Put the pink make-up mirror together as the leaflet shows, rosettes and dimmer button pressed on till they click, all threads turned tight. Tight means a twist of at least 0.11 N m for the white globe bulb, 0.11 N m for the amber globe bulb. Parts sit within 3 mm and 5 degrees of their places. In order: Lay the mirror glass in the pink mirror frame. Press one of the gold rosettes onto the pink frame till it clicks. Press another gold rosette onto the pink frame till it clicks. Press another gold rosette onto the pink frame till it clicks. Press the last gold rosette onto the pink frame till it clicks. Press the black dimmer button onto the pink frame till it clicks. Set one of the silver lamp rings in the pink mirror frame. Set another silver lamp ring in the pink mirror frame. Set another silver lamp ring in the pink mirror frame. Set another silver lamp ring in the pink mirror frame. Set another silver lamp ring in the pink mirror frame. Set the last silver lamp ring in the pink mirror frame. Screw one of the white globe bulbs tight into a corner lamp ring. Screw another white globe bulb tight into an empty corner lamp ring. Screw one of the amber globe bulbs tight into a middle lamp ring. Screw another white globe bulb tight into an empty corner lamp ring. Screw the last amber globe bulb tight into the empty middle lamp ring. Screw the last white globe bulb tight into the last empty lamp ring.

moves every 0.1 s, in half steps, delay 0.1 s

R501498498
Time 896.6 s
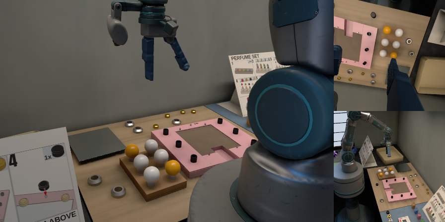C523 R492552428501600500409501459090e536435361

E508499
E529498
E559495
E593492
E623489
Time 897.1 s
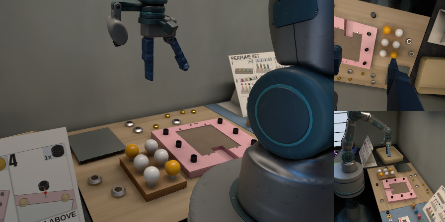C523 R492552428501600500409501459090e536435361

E645488
E657487
E659487
E650487
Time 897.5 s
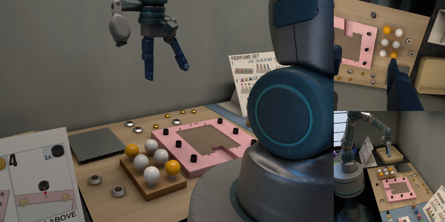C523 R492552428501600500409501459090e536435361

E630489
E601491
E566494
hold
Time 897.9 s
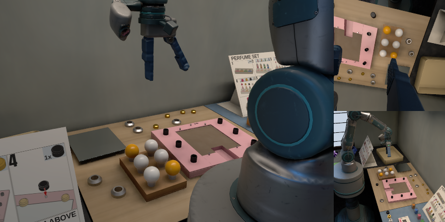C523 R492552428501600500409501459090e536435361

hold
hold
hold
hold
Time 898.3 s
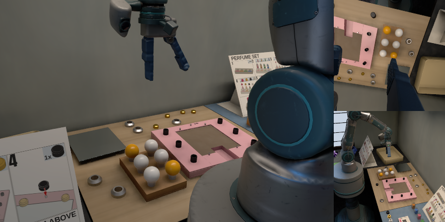C523 R492552428501600500409501459090e536435361

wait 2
E490501
E468503
E437506
E404508
E375511
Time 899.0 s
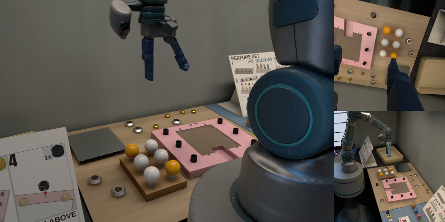C523 R492552428501600500409501459090e536435361

E353512
E342513
E341513
E352513
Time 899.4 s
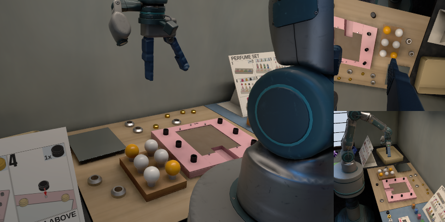C523 R492552428501600500409501459090e536435361

E372511
E402509
E438505
hold
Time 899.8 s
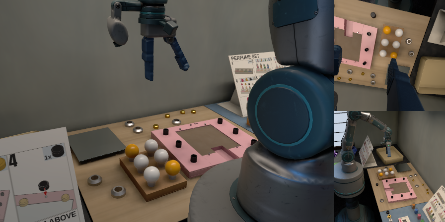C523 R492552428501600500409501459090e536435361

hold
hold
hold
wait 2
R492498468500488500500
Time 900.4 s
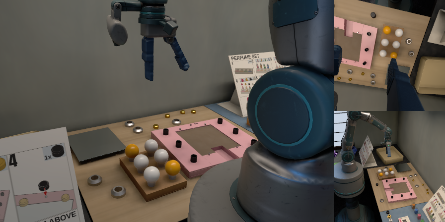C523 R492552428501600500409501459090e536435361

R483496435500476500500
R474496406502468501500
R471496395500464500500
R469496391499460502500
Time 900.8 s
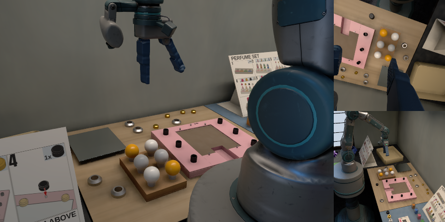C523 R488552414501600501417501444090e539433352

R470496392499458502500
R472496390499460502500
R473496390497460500500
R475496388497460500500
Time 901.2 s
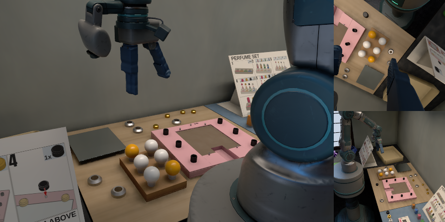C523 R482552392500600502436502423090e544432343

R476496387497460500500
R478496387497462502500
R480496387497462502500
R482496389496462502500
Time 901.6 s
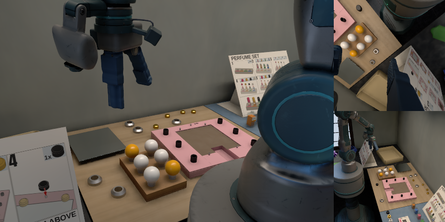C523 R476551370500600502459502409090e549432339

R481496389498462501500
R483498394496464501500
R486496404496468501500
R491496426496476501500
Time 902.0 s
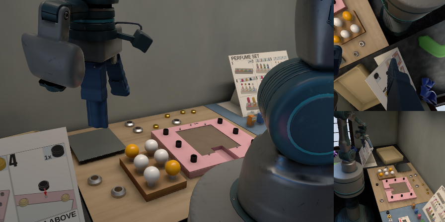C523 R472551348500600502485502401090e550432338

R494496450496482501500
R498498474
hold
hold
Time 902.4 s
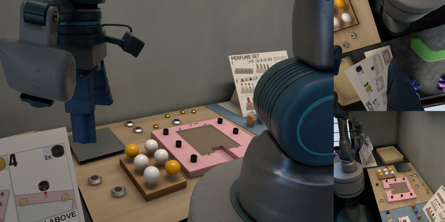C523 R471551339500600501495500400090e549432338

R502498500500500500500
hold
hold
hold
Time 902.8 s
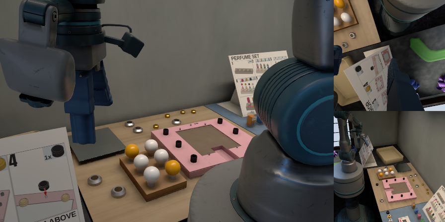C523 R471551339500600500495500400090e549432338

hold
hold
R504496498
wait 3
R499502520502518498470
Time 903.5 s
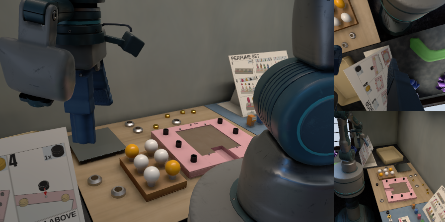C523 R471550339500600500495500400090e550432338

R494508540504538496500
R489514559506554495500
R487514565507560495500
R488516568509564493500
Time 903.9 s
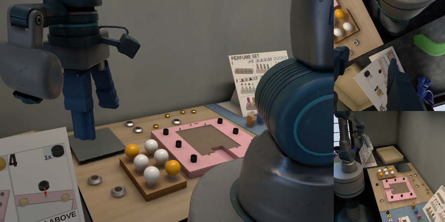C523 R469553348503600502468503405060e543432339

R488516567509564494500
R489516569508564494500
R489514568508564494500
R488514569508564493500
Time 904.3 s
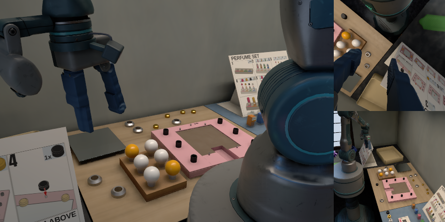C523 R466556362510599504430509429060e532434343

R487514567507564493500
R489514566506564492500
R488514565507562492500
R488514564505562493500
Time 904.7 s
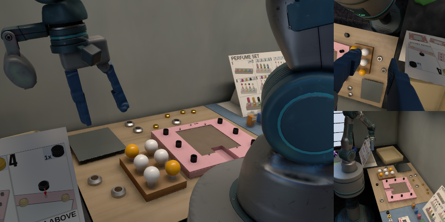C523 R463560378517598501405517474060e521437350

R487516565502562492500
R488516565501564492500
R487516565501564492500
R487514565500562492500
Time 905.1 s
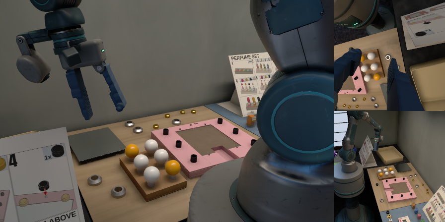C523 R460564390521597494403522513060e512442360

R488514565499562492500
R486514564498564492500
R486514563495564493500
R484514563494562494500
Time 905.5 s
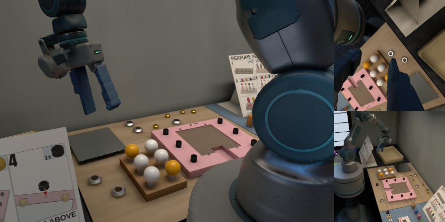C523 R457567403522596482420528553060e505449372

R485514563495562493500
R483514563495562494500
R482516563494564497500
R482516564494564498500
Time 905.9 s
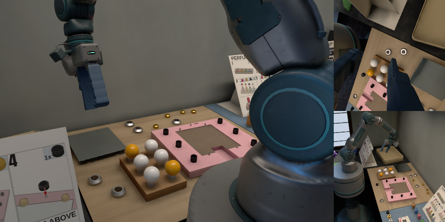C523 R454570416515594469453535581060e502457384

R483514564494564499500
R483514565492562499500
R482514566491562501500
R481514566491564502500
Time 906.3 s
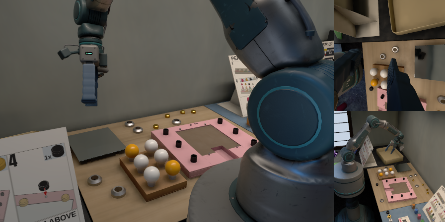C523 R449575432498591459498541591060e503465395

R482514567492564503500
R482514567492564502500
R480514568492564503500
R479514570493564504500
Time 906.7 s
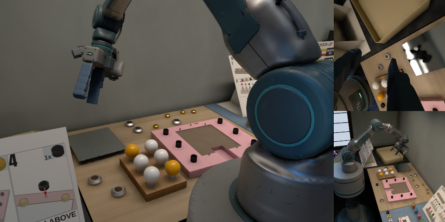C523 R445578444481589459534546582060e505471404

R482514569493562505500
R484512565493560504500
R484512559495554503500
R487508544497542503500
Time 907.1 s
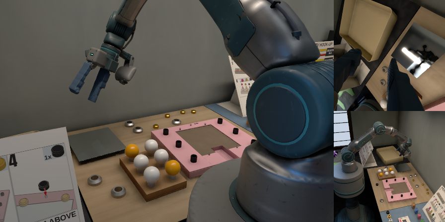C523 R441581458462586466564551558060e508475410

R491504528497528503500
R497500513499514502500
hold
hold
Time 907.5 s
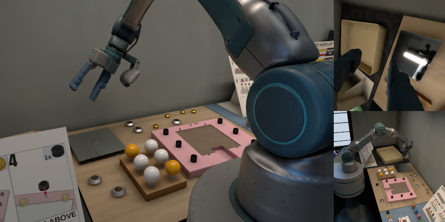C523 R440582463456585471572552545060e509476411

R501496498502500501500
hold
R503498500
R504506498e498516503
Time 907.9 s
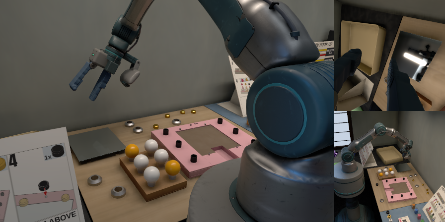C523 R440582463456585472572552545060e509476411

R502522497e498530503
R502538497e498546503
R501548498e496556505
R501556498e497560508
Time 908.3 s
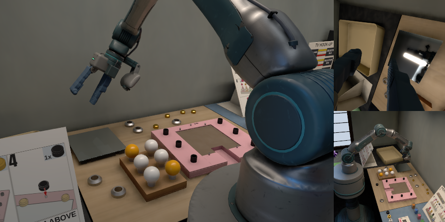C523 R440590463456585472572552545060e509483411

R501550498e496556505
R501546498e496554505
R501540498e498550503
R501540498e498548503
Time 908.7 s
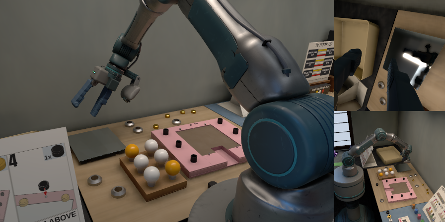C523 R440599463456585472572552545060e509493411

R501536498e498546503
R502528497e500542500
R501514498e500530500
hold
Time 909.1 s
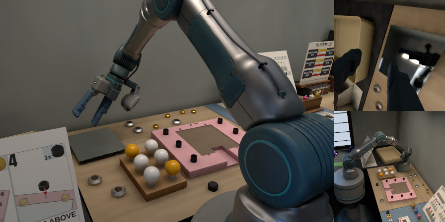C523 R440606463456585472572552545060e509500411

hold
hold
hold
R494530495500500500480
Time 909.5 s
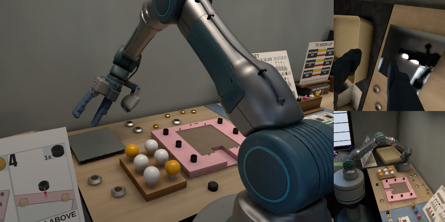C523 R440606463456585472572552545060e509500411

R486560492
R483576492
R488564496
R495546496
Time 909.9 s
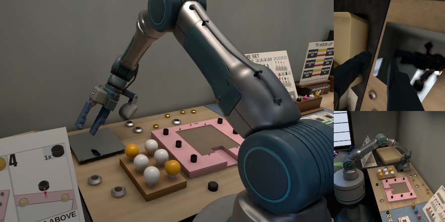C523 R437618462456585472572552545040e505508414

R501530498503502500500
R518514509
R534506518
R546506525
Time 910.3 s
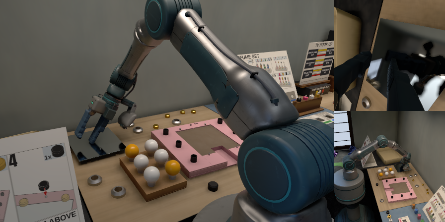C523 R438623463456585473573552545040e506509416

R545506524
R543506523
R535506519
R517506508
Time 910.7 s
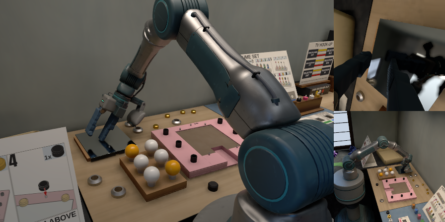C523 R446623468455585473572552545040e510510418

R496506492
R485506483
R482506481
R490504487
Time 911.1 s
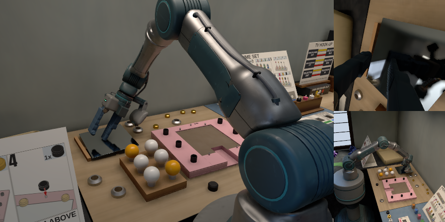C523 R445623468456585473573552545040e509510417

hold
hold
R507478500
R520456507
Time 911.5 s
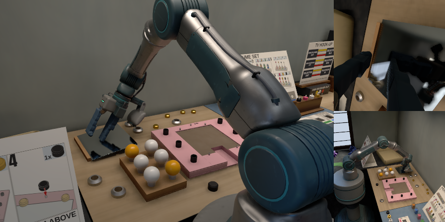C523 R445623467456586473573552545040e509509417

R540450523
R561468536
R575486547
R584496551
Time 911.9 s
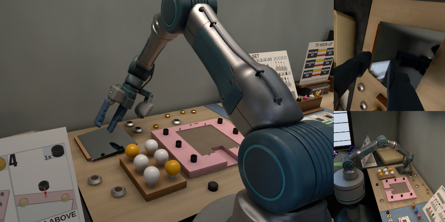C523 R458616475456586473573552545040e516506419

R585502550
R579502548
R562502537
R543500526
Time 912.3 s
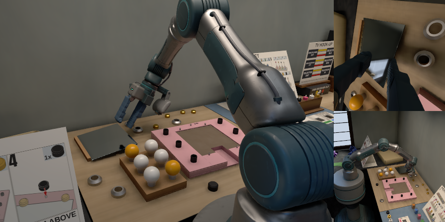C523 R471616484456585473572552545040e524510424

R520500510500500500500
hold
R500498497
hold
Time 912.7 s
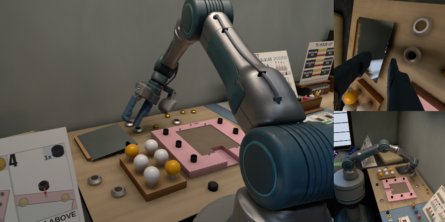C523 R474617485456585473572552545040e525511425

hold
hold
R498498496
hold
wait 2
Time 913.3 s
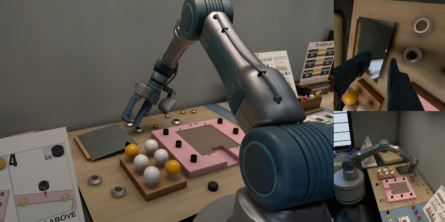C523 R474617485456585473573552545040e525511425

R490512487500500500496
R478526476
R472538471
R476536479
R482532484
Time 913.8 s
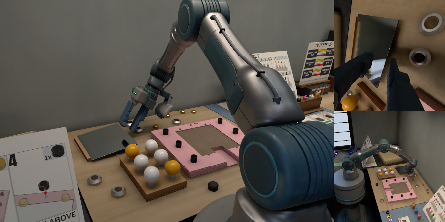C523 R470623481456585472573552545036e522513425

R484524488
R484516488
R486506489
R490502493
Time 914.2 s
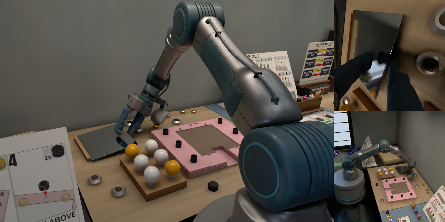C523 R466627479456585473573552545036e520514425

hold
hold
R498502496500500500464
hold
hold
